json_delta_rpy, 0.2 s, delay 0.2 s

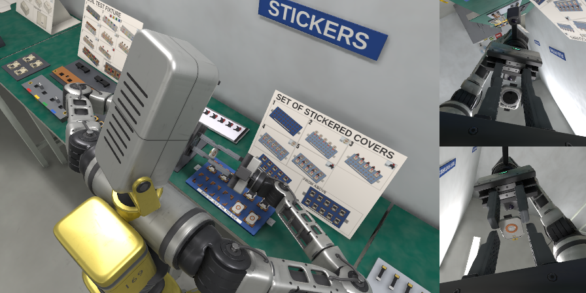R 313 26 200, -17 96 24, -82 0 -57, 39. L 324 49 184, 0 -100 0, 82 0 58, 29. Base. Camera -105 -349 899, 49 42 -76, 65 -76 0

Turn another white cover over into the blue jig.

{"right": {"position": {"x": 0.0, "y": 0.0, "z": 0.4}, "grip": 0.24}, "left": {"grip": 0.25}}
